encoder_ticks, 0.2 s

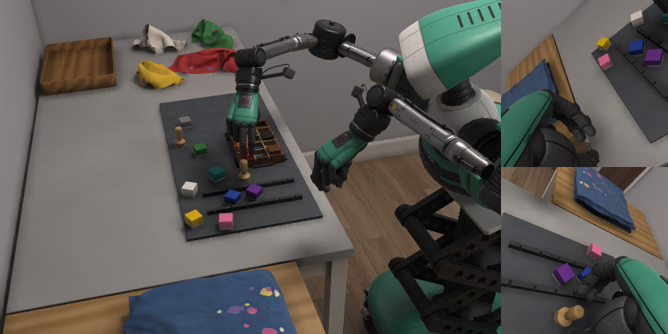R joints 129 57 -96 95 119 -65 -30, 587 -168 906, 2 1 -100, 40 91 2, 42, tips 15 18 125, 24 75 125, 7 75 125, -10 40 66, -21 39 59. L joints 152 50 -100 130 89 -83 80, 463 94 942, -2 0 -100, -100 0 2, 15, tips 15 -32 125, 24 -62 126, 6 -62 125, -10 -40 66, -21 -39 59. Torso joints 91. Base. Camera 860 1093 1721, -17 -81 -56, -97 24 -4
3521,2695,956,3130,3400,1307,1702,42,15,18,125,24,75,125,7,75,125,-10,40,66,-21,39,59,3773,2613,914,3526,3060,1099,2956,15,15,-32,125,24,-62,126,6,-62,125,-10,-40,66,-21,-39,59,91,0,0,2048

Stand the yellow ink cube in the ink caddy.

3530,2601,930,3068,3333,1364,1847,42,15,18,125,24,75,125,7,75,125,-10,40,66,-21,39,59,3773,2613,914,3526,3061,1099,2955,16,15,-32,124,24,-62,126,6,-62,125,-10,-40,65,-21,-39,59,91,0,0,2048
